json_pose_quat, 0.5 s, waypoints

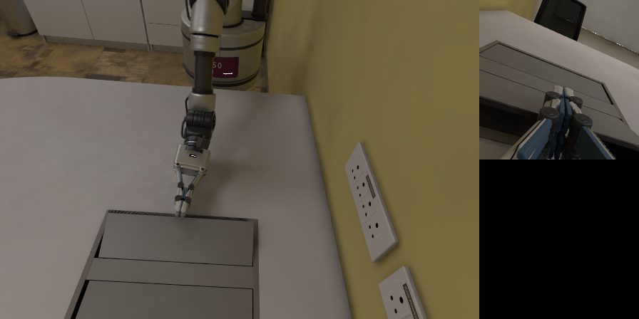R 817 -43 62, 97 -7 -24, -3 -98 17, 0. Camera 1171 64 650, -66 4 -75, -3 100 7
{"arm": {"position": [0.817, -0.043, 0.062], "rotation": [0.078, 0.785, 0.039, 0.614], "gripper": 0.000}}

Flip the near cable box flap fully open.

{"arm": {"position": [0.857, -0.043, 0.105], "rotation": [0.079, 0.785, 0.041, 0.614]}}
